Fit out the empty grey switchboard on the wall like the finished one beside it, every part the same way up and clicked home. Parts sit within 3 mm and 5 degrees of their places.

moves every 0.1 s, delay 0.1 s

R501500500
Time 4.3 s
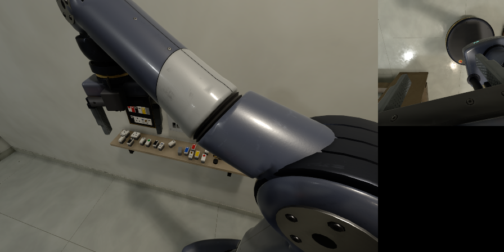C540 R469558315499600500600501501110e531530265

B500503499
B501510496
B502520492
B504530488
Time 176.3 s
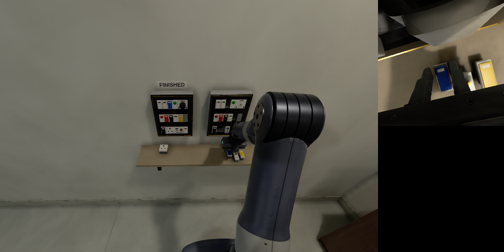C540 R557657386500593536600500500026e547543306

hold
hold
R500499500500500500492
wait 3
R500488497502500500500
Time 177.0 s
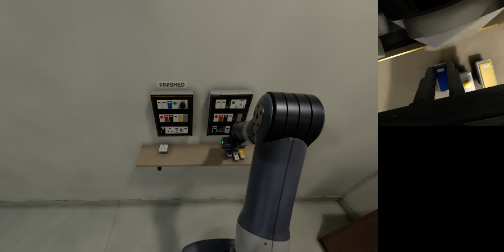C540 R557656386500593536600500500021e547543306

R499477496505500500500
R498471495510500499500
R498471496514500498500
R497472496517501497500
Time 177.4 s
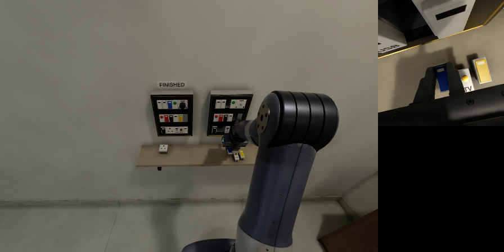C540 R556649385500590543600500500021e546539299

R497474496518502496500
R497476497518502495500
R496475497519501496500
R496474497519501497500
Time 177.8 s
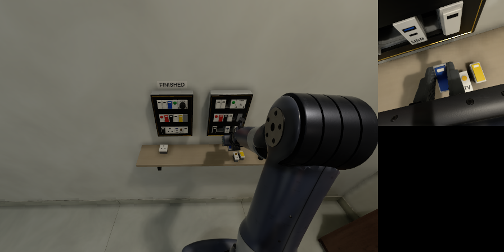C540 R555637384507576565600494497021e543533287

R497473497519500498500
R496472497519500499500
R495471497520499500500
R495472497519499500500
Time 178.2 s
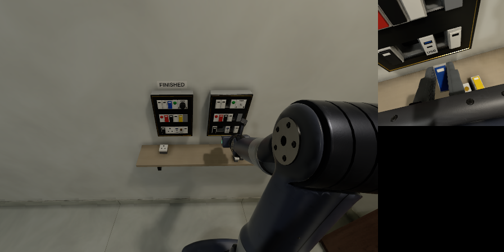C540 R554626383510555583599491494021e541531278

R496472497519499500500
R496472498520499500500
R496471498520499500500
R495471498519499501500
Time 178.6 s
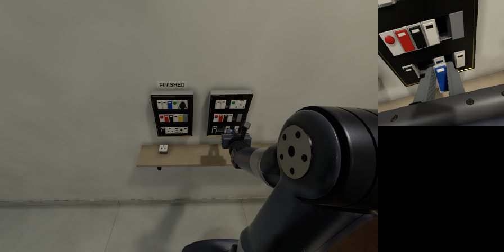C540 R552614381509528595599493493021e541530274

R496471498520498502500
R496472499520497502500
R496474500519496502500
R496475500519495502500
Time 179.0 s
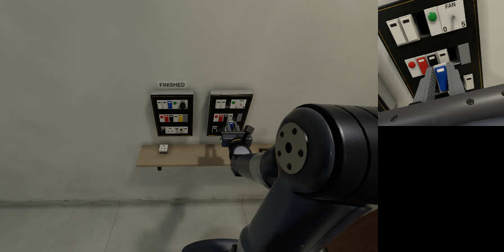C540 R550601381506500600600497494021e541531276

R497476500519495502500
R496474502517497502500
R496472504515498501500
R496476507511499500500
